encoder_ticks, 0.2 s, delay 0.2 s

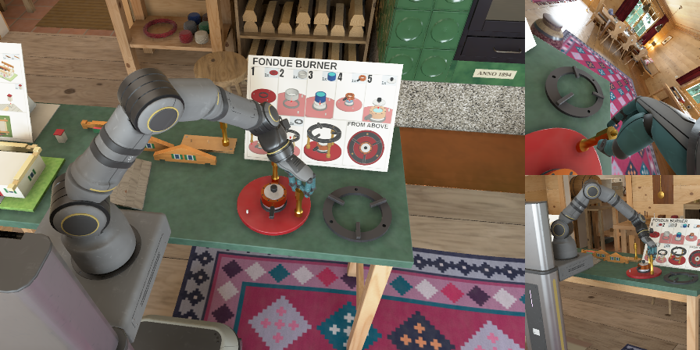R joints 67 36 24 102 113 -54 -63, 295 -395 111, 0 -1 -100, -50 -87 1, 13, tips 12 21 104, 13 56 105, 5 37 56. Torso joints 571. Base. Camera -402 -422 936, 66 12 -74, 14 -99 -3
2816,2458,2316,3206,3338,1434,1328,13,12,21,104,13,56,105,5,37,56,571,0,0,2048

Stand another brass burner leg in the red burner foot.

2897,2376,2318,3340,3195,1705,1150,0,13,27,103,13,51,104,5,36,61,571,0,0,2048
